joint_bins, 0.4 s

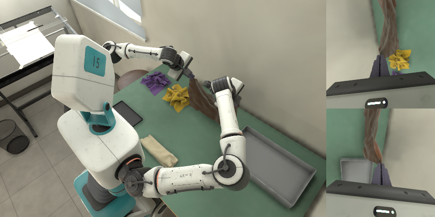R joints 130 47 -110 97 -89 73 -41, 595 -249 291, 58 0 -81, 81 1 58, 3. L joints 117 13 -93 82 82 -85 -20, 593 23 292, 58 1 -81, -81 -1 -58, 2. Torso joints 273. Base. Camera -42 -532 1025, 40 52 -76, 74 -67 -7

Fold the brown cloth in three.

125 130 127 131 125 125 131 7 124 129 127 132 125 130 131 7 128 128 128 128
